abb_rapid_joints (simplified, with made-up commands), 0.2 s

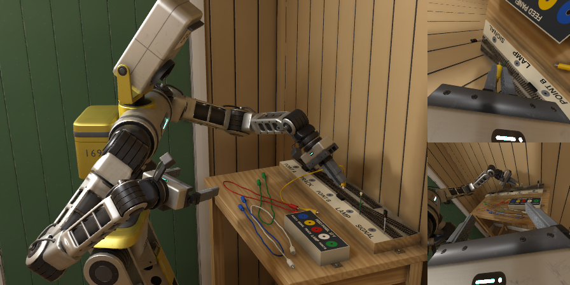R joints -40 30 77 141 -42 80 -37, 223 -280 280, 55 82 -18, 81 -57 -14, 110. L joints 63 27 -60 92 -132 66 -83, 599 52 140, 61 -36 -71, -42 62 -67, 11. Torso joints 433. Base. Camera 393 -1587 872, -9 93 -35, 100 8 -3
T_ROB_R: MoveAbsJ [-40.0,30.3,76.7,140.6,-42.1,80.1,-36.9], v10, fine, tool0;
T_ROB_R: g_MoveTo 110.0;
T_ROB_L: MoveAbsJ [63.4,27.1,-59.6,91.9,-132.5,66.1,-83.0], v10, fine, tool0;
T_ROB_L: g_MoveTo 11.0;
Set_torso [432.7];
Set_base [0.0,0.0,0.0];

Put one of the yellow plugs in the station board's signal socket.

T_ROB_L: MoveAbsJ [68.8,20.6,-66.9,84.7,-137.4,65.3,-94.6], v200, fine, tool0;
T_ROB_L: g_MoveTo 0.0;
Set_base [-0.2,0.0,0.0];
